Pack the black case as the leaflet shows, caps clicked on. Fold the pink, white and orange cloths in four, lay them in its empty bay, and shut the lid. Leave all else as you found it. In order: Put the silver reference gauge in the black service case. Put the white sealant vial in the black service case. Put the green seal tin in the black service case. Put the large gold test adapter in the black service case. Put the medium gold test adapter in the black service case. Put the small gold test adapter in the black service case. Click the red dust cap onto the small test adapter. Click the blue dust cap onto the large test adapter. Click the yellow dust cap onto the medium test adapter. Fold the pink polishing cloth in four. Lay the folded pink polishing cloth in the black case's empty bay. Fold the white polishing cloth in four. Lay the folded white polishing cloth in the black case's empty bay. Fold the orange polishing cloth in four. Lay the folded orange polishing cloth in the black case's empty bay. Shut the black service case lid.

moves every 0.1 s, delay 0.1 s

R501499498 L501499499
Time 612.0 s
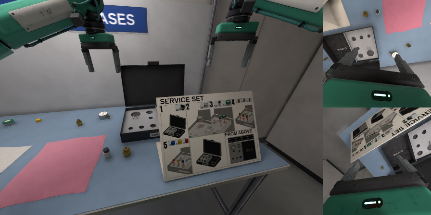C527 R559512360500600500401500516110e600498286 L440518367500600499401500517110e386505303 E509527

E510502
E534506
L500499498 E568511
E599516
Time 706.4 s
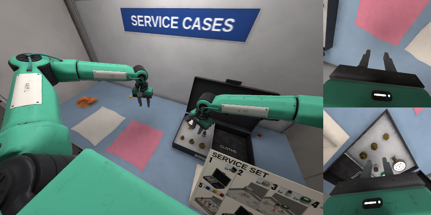C543 R551633342500600500441500581032e615544287 L471617379501600500401501514040e388542341 E526543

R545494494
R545494494
R546495493
R546495493e520499478
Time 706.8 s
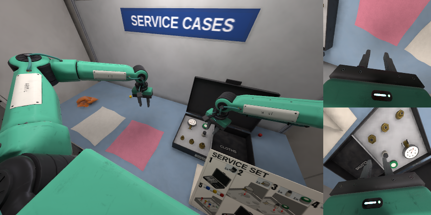C543 R571630340500600500441500581032e628543276 L471617379501600500401501514040e388542341 E526543

R545495493e518497478
R544496492500499500500
R545497491500499500503
R546497491500499500500
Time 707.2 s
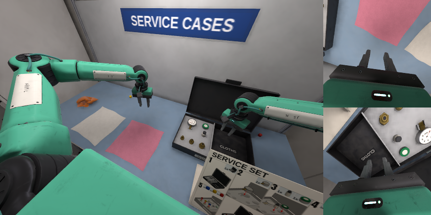C543 R593629337500600500440500580032e639543262 L471617379501600500401501514040e388542341 E526543

R546497491500498499500
R545498491500498499500
R544498491500498500500e510501482
R544498491
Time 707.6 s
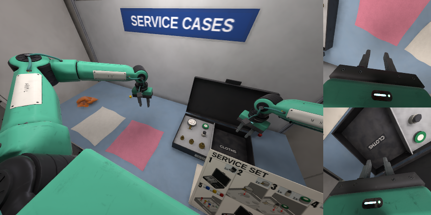C543 R610628335500600500438500579035e644544254 L471617379501600500401501514040e387542341 E526543

R545497491500498500503
R545498491
R544498491500498500500
R544497491
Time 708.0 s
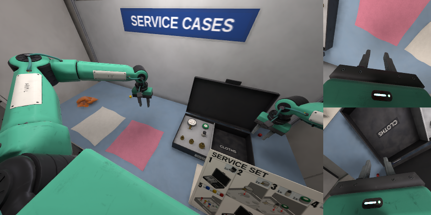C543 R630628331500600500436500577038e649545245 L471617379501600500401501514040e387542341 E526543

R544497491500499499500e504501489
R540498491500498499500
R533497493500498500503
R523498494
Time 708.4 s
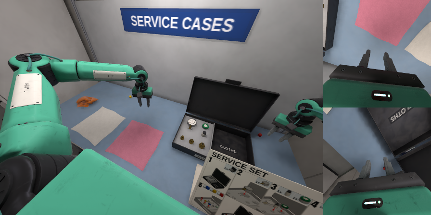C543 R649627328500600500434500575040e651546238 L471617379501600500401501514040e387542341 E526543

R514499497
R506499498
hold
hold
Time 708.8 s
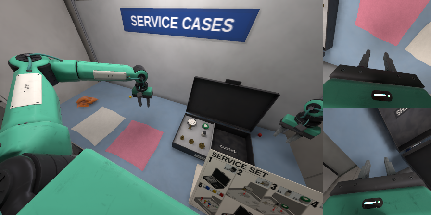C543 R654627327499600500434500575041e652547237 L471617379501600500401501514040e387542341 E526543

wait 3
R499499500
hold
hold
R499499499
hold
hold
